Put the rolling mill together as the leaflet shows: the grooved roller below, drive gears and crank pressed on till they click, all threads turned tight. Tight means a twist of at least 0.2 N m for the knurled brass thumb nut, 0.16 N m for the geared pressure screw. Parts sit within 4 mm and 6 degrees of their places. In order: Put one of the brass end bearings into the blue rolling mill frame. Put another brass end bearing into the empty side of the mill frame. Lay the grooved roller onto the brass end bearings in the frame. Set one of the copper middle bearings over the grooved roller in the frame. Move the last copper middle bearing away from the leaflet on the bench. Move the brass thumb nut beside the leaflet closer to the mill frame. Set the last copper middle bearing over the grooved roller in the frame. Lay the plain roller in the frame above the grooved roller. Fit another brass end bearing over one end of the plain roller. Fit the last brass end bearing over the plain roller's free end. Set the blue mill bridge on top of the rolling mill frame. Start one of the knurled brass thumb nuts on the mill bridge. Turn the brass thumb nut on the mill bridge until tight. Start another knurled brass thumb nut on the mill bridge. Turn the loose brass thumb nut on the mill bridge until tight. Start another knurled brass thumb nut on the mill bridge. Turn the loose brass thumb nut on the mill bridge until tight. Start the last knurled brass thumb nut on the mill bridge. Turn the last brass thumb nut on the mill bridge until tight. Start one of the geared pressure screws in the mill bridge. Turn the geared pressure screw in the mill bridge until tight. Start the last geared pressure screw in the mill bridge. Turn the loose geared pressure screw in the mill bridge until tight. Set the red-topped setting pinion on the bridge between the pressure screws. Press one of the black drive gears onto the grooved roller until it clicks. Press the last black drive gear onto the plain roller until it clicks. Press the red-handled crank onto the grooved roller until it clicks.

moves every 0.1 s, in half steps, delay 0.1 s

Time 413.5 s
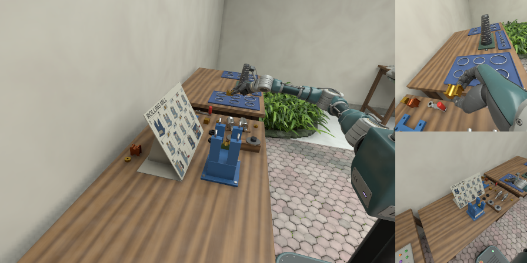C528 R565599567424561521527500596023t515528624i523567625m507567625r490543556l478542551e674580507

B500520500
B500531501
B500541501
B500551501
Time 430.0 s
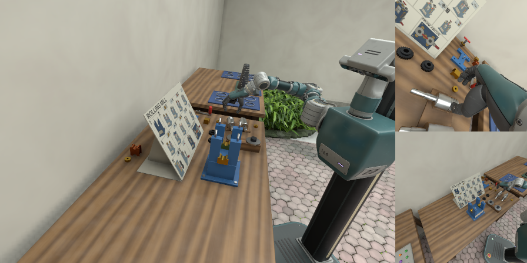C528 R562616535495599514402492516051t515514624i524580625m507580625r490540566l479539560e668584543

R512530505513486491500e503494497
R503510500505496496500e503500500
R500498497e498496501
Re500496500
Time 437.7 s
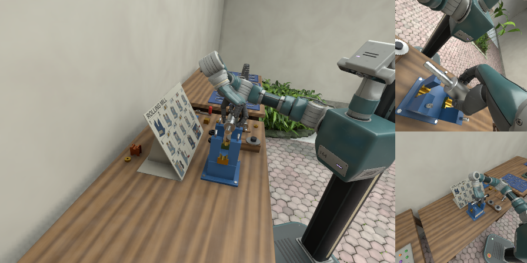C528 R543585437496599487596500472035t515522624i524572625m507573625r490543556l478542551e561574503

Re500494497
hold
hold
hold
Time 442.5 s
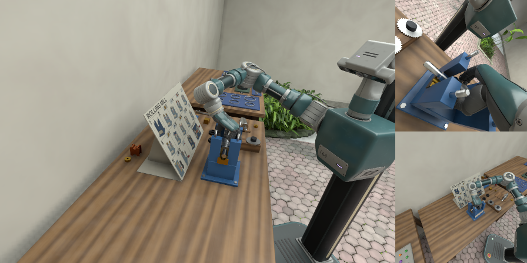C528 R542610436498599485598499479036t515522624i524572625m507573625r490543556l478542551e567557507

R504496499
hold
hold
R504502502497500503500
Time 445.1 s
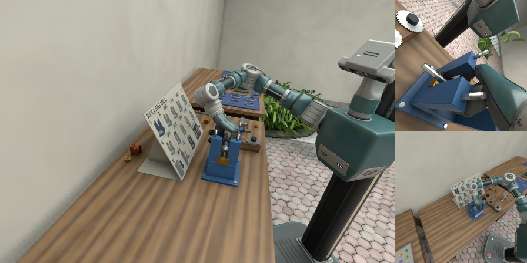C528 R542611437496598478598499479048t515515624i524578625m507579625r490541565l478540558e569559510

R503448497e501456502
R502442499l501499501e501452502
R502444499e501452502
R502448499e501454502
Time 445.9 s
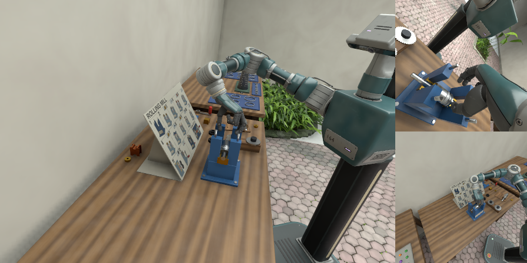C528 R542591437496598478598499479048t515515624i524578625m507579625r490540566l479539559e569541510

R503464497e500460503
R504468499e500460503
R504480499e500478503
Re501492502
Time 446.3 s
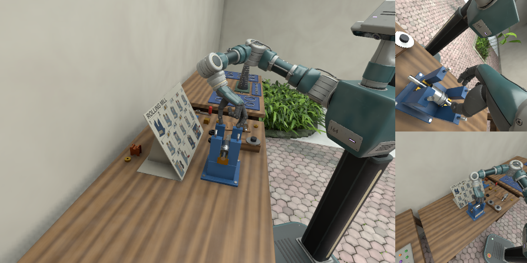C528 R542584437496598478598499479048t515515624i524578625m507579625r490540566l479539559e569531510

R502500499
hold
hold
R504484499
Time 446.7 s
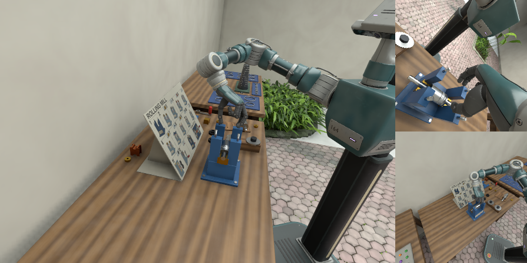C528 R542585437496598478598499479048t515515624i524578625m507579625r490540566l479539559e569531510

R504474499
R502466499
R502470499
R502480499
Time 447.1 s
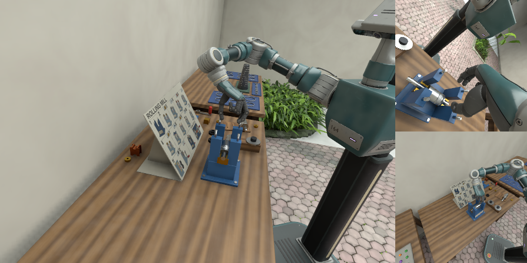C528 R542580437496598478598499479048t515515624i524578625m507579625r490540566l479539559e569530510

hold
R503498497
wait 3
B502498496
B506492486
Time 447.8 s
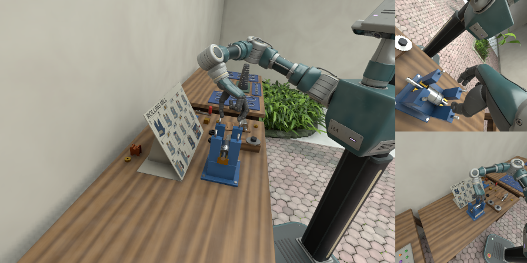C528 R542578437496598478598499479048t515515624i524578625m507579625r490540566l479539559e569530510

B512483471
B519473455
B524465441
B528459431
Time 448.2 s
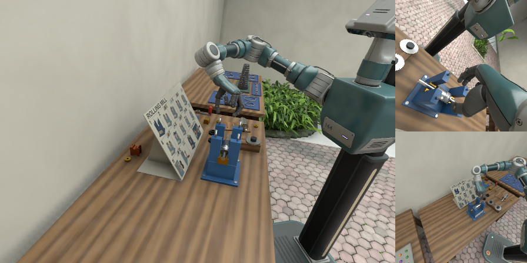C528 R538578449495598479596499472048t515515624i524578625m507579625r490540566l479539559e570530521

B530455426
R506496498498500501500 B531454423
B530454424
R505498496 B528457429
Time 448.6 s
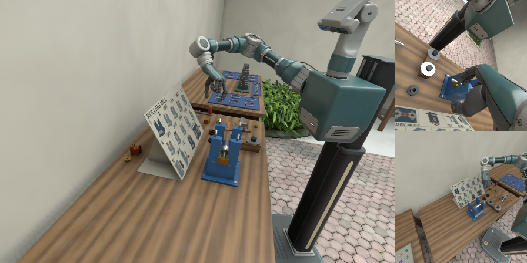C528 R528578489491598480588499453048t515515624i524578625m507579625r490540566l479539559e575530552

B525462437
B521470448
B515478462
B509488478
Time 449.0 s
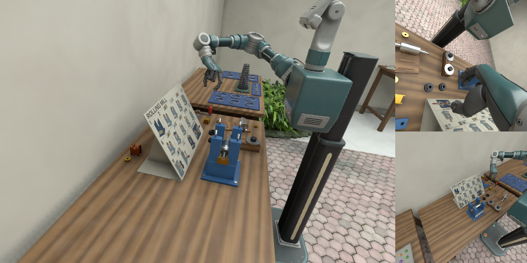C528 R528578529486597482577499437048t515515624i524578625m507579625r490540566l479539559e587530582

hold
hold
hold
hold
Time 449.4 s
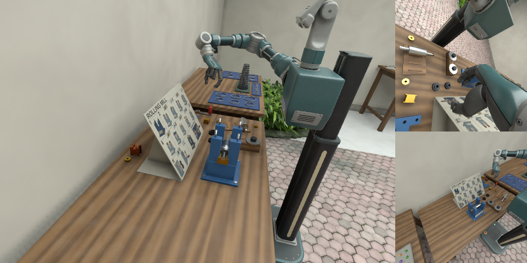C528 R529578532486597482576499435048t515515624i524578625m507579625r490540566l479539559e588530584

hold
hold
hold
hold
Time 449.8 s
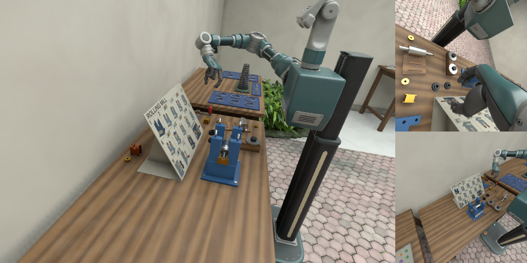C528 R528578533486597482576499435048t515515624i524578625m507579625r490540566l479539559e588530584

R494508511t500502500i500499500m500498500
R481520527t500504500i499498500
R469536546t501512499i499494500m500494499r500501498l500500498
R459544560500502500500t500503500i500499500m500498500r500501500l500500501
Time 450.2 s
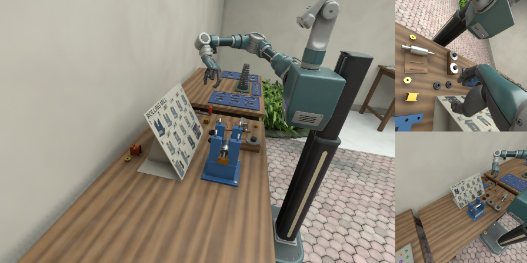C528 R527580535486597482576499435046t515516624i524577625m507577625r490540566l479539559e587531584

R454552569500512503500t500498500m499500500l500500501e482524497
R451556575500522506500m500502500r500500501l500500501e487528501
R451560577499534508500e491532505
R449560579499542508500e497532505
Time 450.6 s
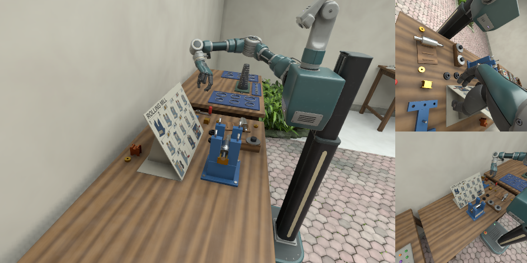C528 R517590549483597482571499429042t515518624i524576625m506576625r490541566l479539560e583536584

R448562577498546510500e498542507
R450562576498546510500e497550505
R451566575498548510500
R453566571498546510500
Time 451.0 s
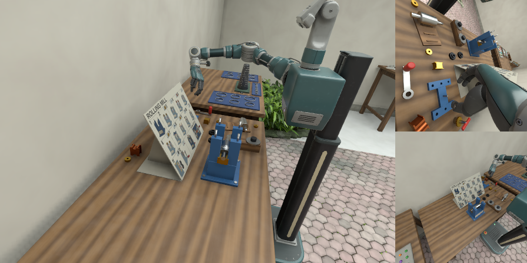C528 R506603565474596487546501411044t515517624i524576625m507576625r490540566l479539560e583544585

R457564564498544510500e489554499
R462560554498538510500
R475552538498532507500
R484540522500522506500e496538498
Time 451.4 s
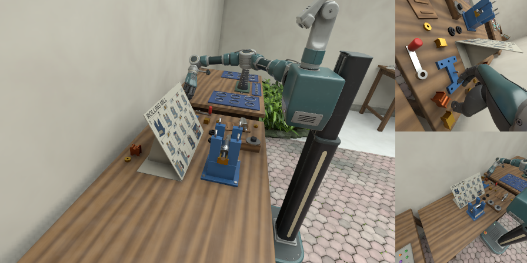C528 R496617580466594494517500401044t515517624i524576625m507576625r490540566l479539560e581554585

R494522508500512503500e503526497
R498506501500506503500e500518500
Re497506500
hold
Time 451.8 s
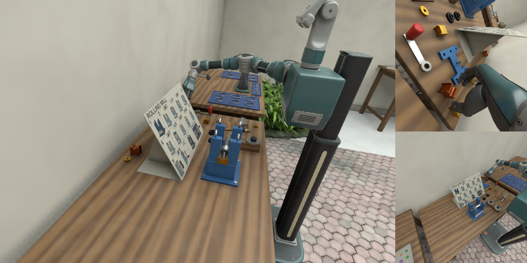C528 R493622583463593498506500400044t515517624i524576625m507576625r490540566l479539560e581559585

hold
hold
hold
R502516490
R502534485
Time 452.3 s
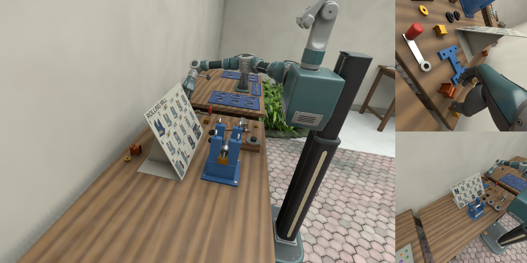C528 R493623583463593498506500400044t515517624i524576625m507576625r490540566l479539560e582560585

R501546483
R499540487
R501536492
R503528495
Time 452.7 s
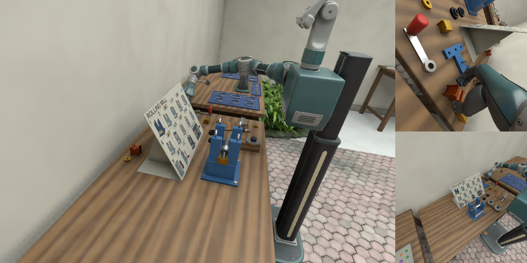C528 R493631581463593498506500400044t515517624i524576625m507576625r490540566l479539560e581563584

R503516497
hold
hold
R503498497
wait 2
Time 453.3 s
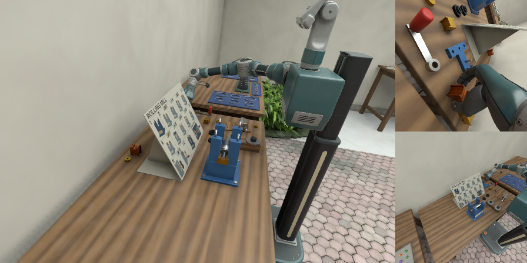C528 R493634580463593498506500400044t515517624i524576625m507576625r490540566l479539560e580565584

Rt500506500i500495500m500495500
Rt500511500i500489500m500489500
Rt500512500i500488500m500489500
Rt500507500i500493500
Rt500505499i499498499m500498499l500500499
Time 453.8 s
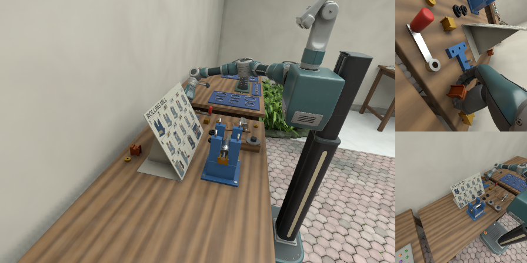C528 R493634580463593498506500400027t515526624i524568625m507568625r490540566l479539560e580565584

Rt501515496i499495498m499495498r500500497l500500497
Rt502525492i498490497m499491496l501500497
R502498496t502523492m499490496r500500497
R502492496t502524492i498486496m500488495r500500497l501501498
